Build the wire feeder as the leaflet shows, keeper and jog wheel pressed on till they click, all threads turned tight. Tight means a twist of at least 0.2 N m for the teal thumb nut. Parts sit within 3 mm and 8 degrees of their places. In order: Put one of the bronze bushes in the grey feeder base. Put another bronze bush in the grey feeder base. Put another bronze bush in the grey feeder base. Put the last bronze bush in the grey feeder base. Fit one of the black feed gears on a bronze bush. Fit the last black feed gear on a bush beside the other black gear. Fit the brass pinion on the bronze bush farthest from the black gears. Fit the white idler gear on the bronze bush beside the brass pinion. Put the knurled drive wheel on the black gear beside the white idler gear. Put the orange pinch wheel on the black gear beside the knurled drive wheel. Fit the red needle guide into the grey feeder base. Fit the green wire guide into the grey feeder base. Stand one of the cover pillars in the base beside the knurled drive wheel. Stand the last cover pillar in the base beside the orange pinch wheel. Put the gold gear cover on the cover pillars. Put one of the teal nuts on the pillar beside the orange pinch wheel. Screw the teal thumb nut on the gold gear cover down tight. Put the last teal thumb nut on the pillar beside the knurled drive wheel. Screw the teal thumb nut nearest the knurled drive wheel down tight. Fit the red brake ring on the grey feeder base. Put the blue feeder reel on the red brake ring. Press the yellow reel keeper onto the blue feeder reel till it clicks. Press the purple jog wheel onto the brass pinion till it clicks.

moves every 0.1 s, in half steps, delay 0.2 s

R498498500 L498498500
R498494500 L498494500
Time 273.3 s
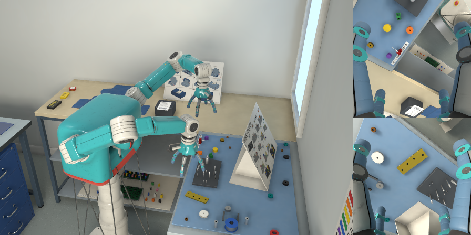C529 R508735568500600500538500592126t500427623i572500623m500572623r428500623e446667532 L528712657500600500462500407126t500573623i573500623m500427623r427500623e497671721

R498484500e500490498 L498484500e508504501
R498470502e500478498 L496472500e512500503
R498462502e500468498 L498462502e512488501
R498454500e500462498 L498454502e510480499
R498444500e498458500 L498446500e510476497
R498446500e498460500 L498448500e508474495
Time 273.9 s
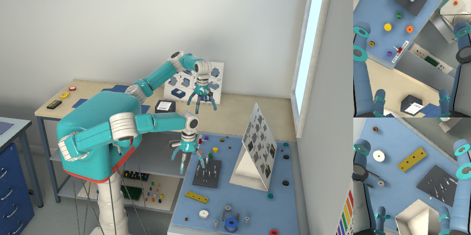C529 R508728568500600500538500592126t500427623i572500623m500572623r428500623e446660532 L528705657500600500462500407126t500573623i573500623m500427623r427500623e500669721

R498458500e500464500 L498456500e506474499
R498462500e500464500 L498460500e506472499
R498458502e500462500 L498458500e506470499
R498456502e500462500 L498456500e504470500
R498460500e500464498 L498460500e504470500
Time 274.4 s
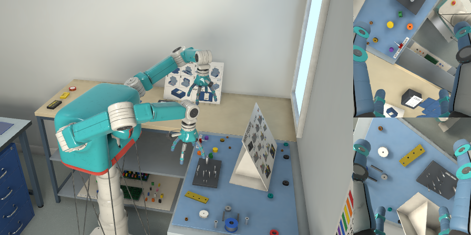C529 R508716568500600500538500592126t500427623i572500623m500572623r428500623e446650532 L528693657500600500462500407126t500573623i573500623m500427623r427500623e501661720

R498456500e500464498 L498458500e506470497
R498454500e500462500 L498456500e506470497
R498458500e500462500 L498458500e504472500
R498460502e502464500 L498460502e504472500
R498460502e502464498 L498460502e506472499
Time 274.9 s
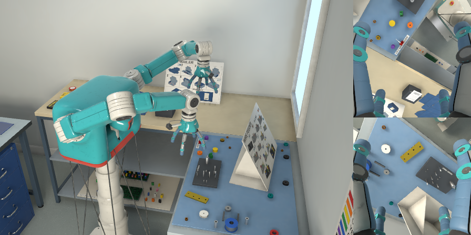C529 R508704568500600500538500592126t500427623i572500623m500572623r428500623e446639531 L528682657500600500462500407126t500573623i573500623m500427623r427500623e503652719

R498458500e502462498 L498456500e506472497
R498456500e500462498 L496456500e508472497
R498462500e502464498 L496462500e508476497
R498472500e504470496 L498472500e506482499
R498486502e504486496 L498486500e506496499
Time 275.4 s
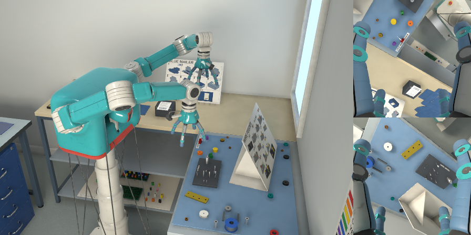C529 R508693568500600500538500592126t500427623i572500623m500572623r428500623e446629531 L528671657500600500462500407126t500573623i573500623m500427623r427500623e505645719

Le504504498
R498498500
hold
hold
hold
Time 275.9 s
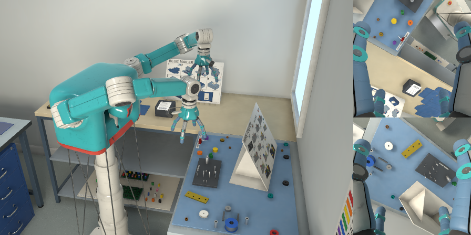C529 R508691568500600500538500592126t500427623i572500623m500572623r428500623e447627530 L528669657500600500462500407126t500573623i573500623m500427623r427500623e505645719

B500500503
B499500510
B498500522
L494496505 B498500533
L494496506 B497502542
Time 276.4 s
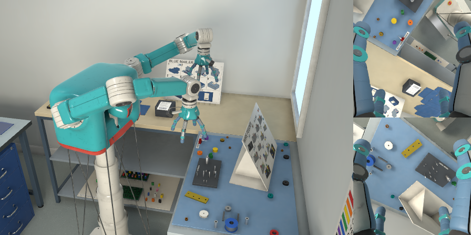C529 R509691569500600500537500593126t500427623i572500623m500572623r428500623e449627531 L527669659500600501464500407126t500573623i573500623m500427623r427500623e502644721

R500496502 B496503550
R502498502 B496505559
L500498502 B496506567
B495508572
B495510576
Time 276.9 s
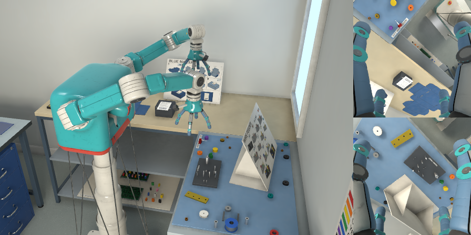C529 R515691588500600500519500598126t500427623i572500623m500572623r428500623e464627541 L516669679500600500481500402126t500573623i573500623m500427623r427500623e480644737

L498496500 B495513582
R500498502 B495516583
B494518582
B495521582
B497523583
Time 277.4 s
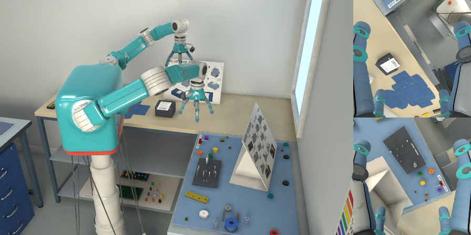C529 R518691618500600500492500600126t500427623i572500623m500572623r428500623e481627558 L495669706500600500508500400126t500573623i573500623m500427623r427500623e444644752

B498525579
B499528570
B501530563
B502532550
B501534532
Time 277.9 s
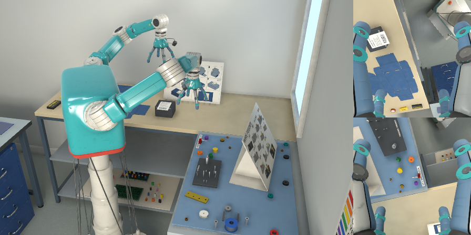C529 R513691647500600500466500594126t500427623i572500623m500572623r428500623e494627580 L468669725500600500534500406126t500573623i573500623m500427623r427500623e406644756

R501498496 L503498497 B501536521
R498496493 B501536520
B502537508
R497496500 L499498501 B503538504
B505538508
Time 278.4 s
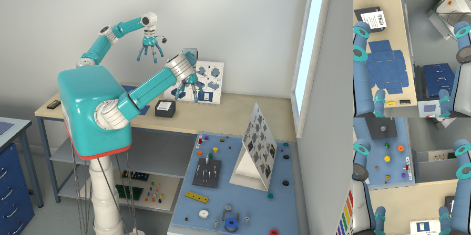C529 R511691658500600500456500590126t500427623i572500623m500572623r428500623e498627587 L457668731500600500544500410126t500573623i573500623m500427623r427500623e396644756

B506539512
B508540511
B510541514
B512542521
B514543528
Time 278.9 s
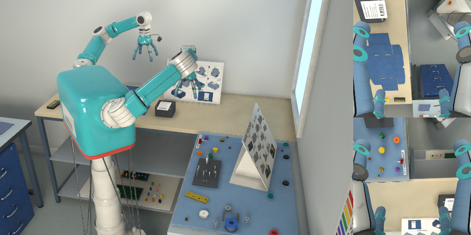C529 R509691670500600500447500585126t500427623i572500623m500572623r428500623e505627600 L448668738500600500553500415126t500573623i573500623m500427623r427500623e384644755

B516545534
R498498504 L497498502 B517546539
R499498503 L498498501 B518548545
B520550549
B521552552
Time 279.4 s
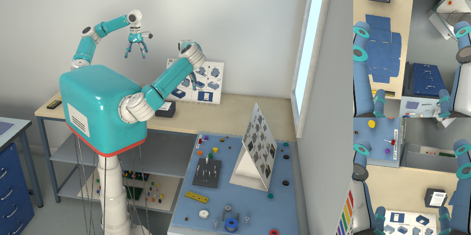C529 R505691695500600500431500572126t500427623i572500623m500572623r428500623e516627627 L432668749500600500569500428126t500573623i573500623m500427623r427500623e364645753

B521554555
R498498501 B521556558
L497498499 B521558558
B522561559
L498498500 B522564560
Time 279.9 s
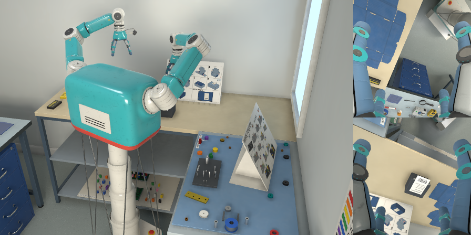C529 R492691728500600500413500550126t500427623i572500623m500572623r428500623e521627667 L406668759500600500587500450126t500573623i573500623m500427623r427500623e340645744

B521566560
B520569556
B520571552
B519574550
B517576547
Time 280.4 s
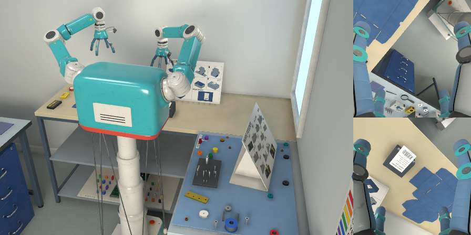C529 R469691759500600500402500522126t500427623i572500623m500572623r428500623e516627709 L378669763500600500598500479126t500573623i573500623m500427623r427500623e320645729

B516579542
B515581536
B514583528
B515585522
B516587516
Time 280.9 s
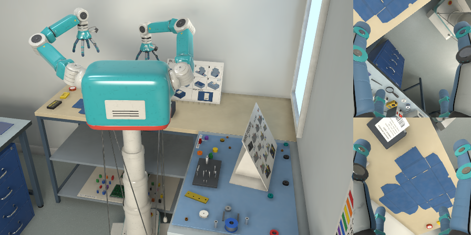C529 R445691777500600500400500497126t500427623i572500623m500572623r428500623e503627738 L355669758500600500600500503126t500573623i573500623m500427623r427500623e308645711

L501498503 B515588510
B513588503
B511589495
B509590486
hold
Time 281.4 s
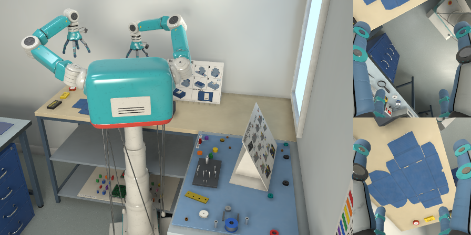C529 R431691785500600500401500485126t500427623i572500623m500572623r428500623e494627751 L345669756500600499599500515126t500573623i573500623m500427623r427500623e303645704

R502496496
hold
hold
hold
hold
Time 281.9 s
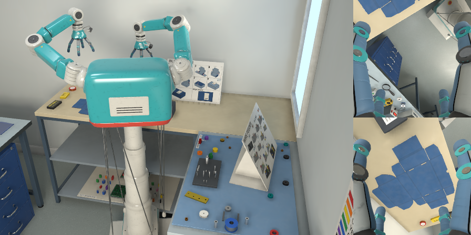C529 R440691784500600500400500493126t500427623i572500623m500572623r428500623e500627746 L352668761499600500600501508126t500573623i573500623m500427623r427500623e306644712

hold
hold
hold
L502496492 B500500500
R492496493500498500500 L492494488502498501500 E492502
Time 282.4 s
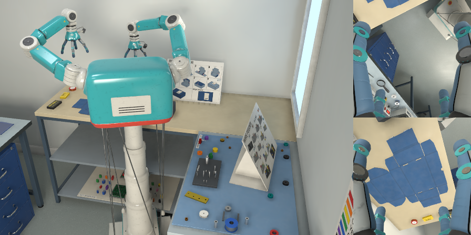C529 R438691785500600500400500492126t500427623i572500623m500572623r428500623e499627747 L350669762500600499600500508126t500573623i573500623m500427623r427500623e305645714

R470498499501494498500 L477500488501494498500 E470509
R486498498 E439518
R514496497499502502500 L514494502500502500500 E405527
R525498500499504502500 L522494510499504502500 E379534
R512500501 L508498508 E362539
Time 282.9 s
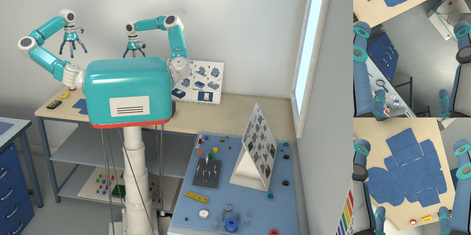C529 R429691784501600500401501484126t500427623i572500623m500572623r428500623e493628751 L342669754500600500599500516126t500573623i573500623m500427623r427500623e302645704

R500498498 L498500502 E357541
L500498498 E363539
L506494499500502500500 E381534
E409525
L499498498 E445515
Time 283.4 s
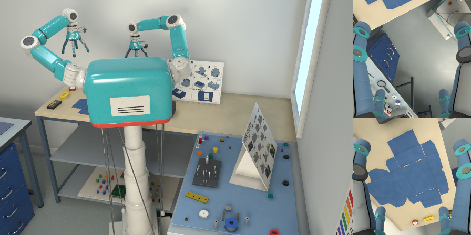C529 R431691785500600500401500486126t500427623i572500623m500572623r428500623e495627751 L345669757500600500599500515126t500573623i573500623m500427623r427500623e303645706

hold
hold
R503496497
hold
hold
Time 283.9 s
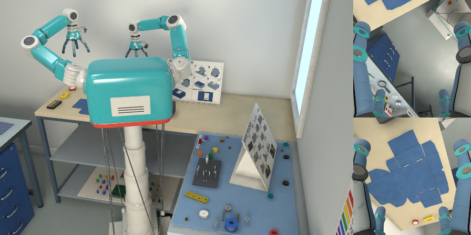C529 R432691785500600500401500486126t500427623i572500623m500572623r428500623e495627751 L345668757500600500599500514126t500573623i573500623m500427623r427500623e303645706

hold
R495498497 L496498495
B491498494
B476499486
R502492487 B465499475
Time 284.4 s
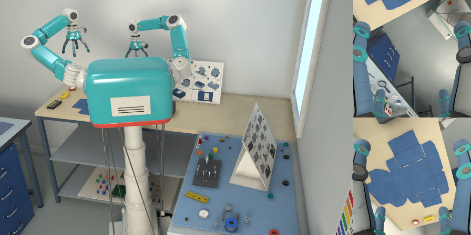C529 R431691785500600500401500486126t500427623i572500623m500572623r428500623e495627749 L344669757500600499599500514126t500573623i573500623m500427623r427500623e303645704

R507490483 L507490483 B459499471
B462499469
R498500504500502500500 B473498472
B486498479
B489499484
